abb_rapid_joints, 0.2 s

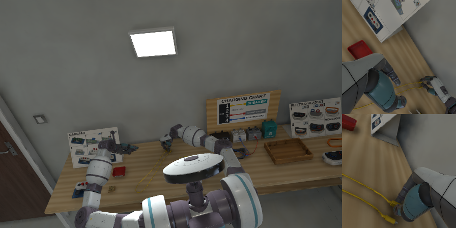R joints 101 15 -80 51 85 -48 -17, 965 19 821, 0 0 -100, 67 74 0, 0, tips 21 45 153, 25 68 155, 9 54 84. L joints 75 50 -31 94 82 -79 100, 813 266 1035, 7 -91 -40, -51 -38 77, 18, tips 21 -31 153, 23 -85 155, 9 -54 93. Torso joints 433. Base. Camera -487 144 2186, 81 -11 -57, -22 -97 -12
T_ROB_R: MoveAbsJ [100.6,15.3,-80.3,50.7,84.8,-47.8,-17.4], vmax, fine, tool0;
T_ROB_R: g_MoveTo 0.0;
T_ROB_R: Set_thumb [21.1,44.5,152.7];
T_ROB_R: Set_index [24.5,68.2,155.0];
T_ROB_R: Set_middle [8.6,54.3,83.9];
T_ROB_L: MoveAbsJ [75.4,50.2,-30.9,93.8,81.8,-79.4,99.8], vmax, fine, tool0;
T_ROB_L: g_MoveTo 18.0;
T_ROB_L: Set_thumb [21.2,-31.2,153.5];
T_ROB_L: Set_index [22.6,-85.1,154.9];
T_ROB_L: Set_middle [9.0,-54.1,93.2];
Set_torso [433.1];
Set_base [0.0,0.0,0.0];

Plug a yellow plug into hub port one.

T_ROB_R: MoveAbsJ [100.7,15.5,-80.2,51.0,84.8,-47.9,-17.3], vmax, fine, tool0;
T_ROB_R: Set_thumb [23.3,56.5,149.2];
T_ROB_R: Set_index [26.7,55.2,150.6];
T_ROB_R: Set_middle [8.6,54.3,79.9];
T_ROB_L: MoveAbsJ [75.4,49.9,-31.1,93.9,81.5,-79.3,100.1], vmax, fine, tool0;
T_ROB_L: g_MoveTo 19.9;
T_ROB_L: Set_thumb [21.2,-29.2,153.5];
T_ROB_L: Set_index [22.6,-87.0,154.9];
T_ROB_L: Set_middle [8.9,-54.7,92.6];
Set_base [-0.1,-0.2,0.0];
